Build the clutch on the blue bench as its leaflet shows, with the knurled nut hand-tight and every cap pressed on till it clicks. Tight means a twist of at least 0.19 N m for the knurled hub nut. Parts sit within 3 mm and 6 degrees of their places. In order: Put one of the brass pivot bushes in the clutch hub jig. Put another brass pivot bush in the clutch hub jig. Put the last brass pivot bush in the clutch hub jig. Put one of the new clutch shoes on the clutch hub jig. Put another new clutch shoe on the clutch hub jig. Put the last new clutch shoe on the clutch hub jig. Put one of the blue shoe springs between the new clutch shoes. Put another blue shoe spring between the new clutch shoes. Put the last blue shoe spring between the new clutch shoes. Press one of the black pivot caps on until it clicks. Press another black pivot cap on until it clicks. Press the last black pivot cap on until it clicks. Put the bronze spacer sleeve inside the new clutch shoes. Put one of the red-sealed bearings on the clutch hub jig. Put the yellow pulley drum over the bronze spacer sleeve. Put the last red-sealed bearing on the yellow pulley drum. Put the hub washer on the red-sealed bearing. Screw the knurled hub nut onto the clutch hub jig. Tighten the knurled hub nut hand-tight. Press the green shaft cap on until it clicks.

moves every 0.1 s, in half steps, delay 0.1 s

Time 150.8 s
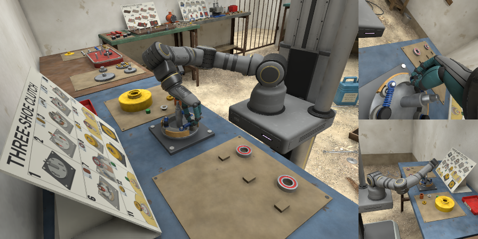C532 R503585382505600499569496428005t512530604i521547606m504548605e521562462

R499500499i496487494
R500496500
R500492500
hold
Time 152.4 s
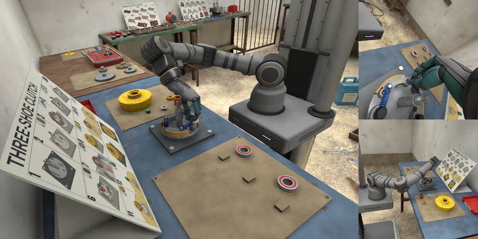C532 R503581382506600500569496428005t512530604i520548606m505548605e521560461

R500508500499500501500m500492496
R501514501
R500516503
R499514501
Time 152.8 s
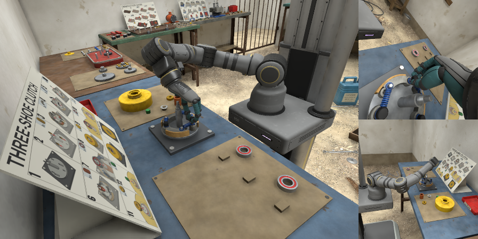C532 R503583382505600499569496428006t511530604i520548606m505549605e521560462

R499510501
R500508500
R500506500
hold
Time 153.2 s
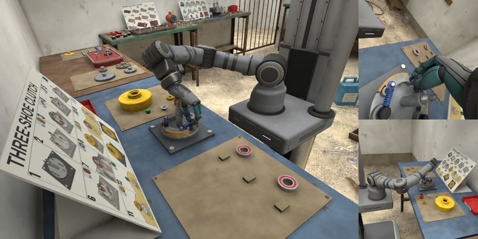C532 R503585382505600499569496428006t511530604i520548606m505549605e521561463

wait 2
R500502500
R500504500
R500508500
R500510500t504518493i498488495m500490495
R500514500t504520492i497487495e499514501
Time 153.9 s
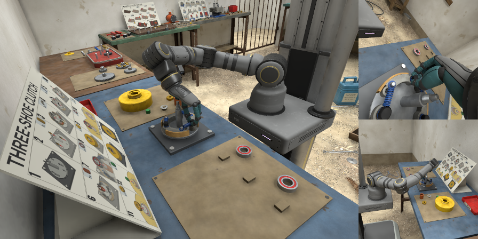C532 R503585382505600499569496428005t511530604i520547606m505549605e521562463

R500516500t505522490i497487494m500489494
R500516500i496488495m499489495
R500518500
R500510500
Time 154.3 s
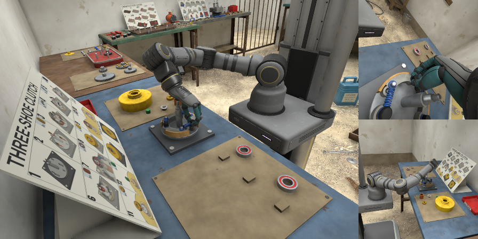C532 R503586382505600498569495428005t511529604i521546605m506548604e521563463

R499504499
R499498499
R499494499
hold
